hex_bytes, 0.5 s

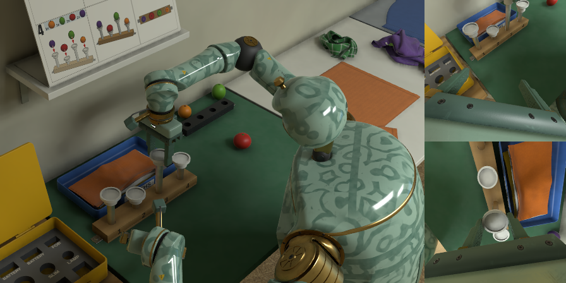R -63 1018 1268, 1 100 0, -75 1 67, 51. L -66 1039 977, -18 68 71, 97 26 -1, 110. Base. Camera 1172, 4 60 80, 100 -7 0

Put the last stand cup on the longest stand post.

7F88008BA800800800A0B800800800800800800000800800800
